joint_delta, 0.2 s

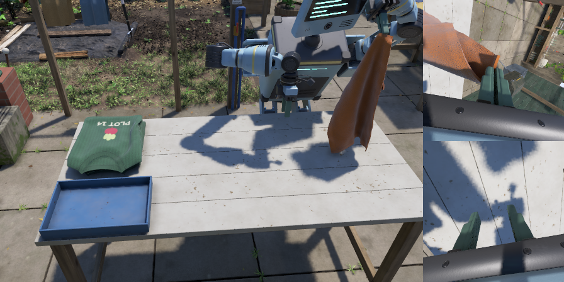R joints 152 43 -97 112 -75 91 -20, 486 -183 997, 17 -1 -99, 99 -2 17, 44. L joints 170 21 -73 79 83 -105 -32, 517 111 1340, 77 2 -64, 64 1 77, 3. Torso joints 311. Base. Camera 1657 -567 1798, -78 5 -63, 7 100 0

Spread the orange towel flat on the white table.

L500500500501499500500498 B500500500
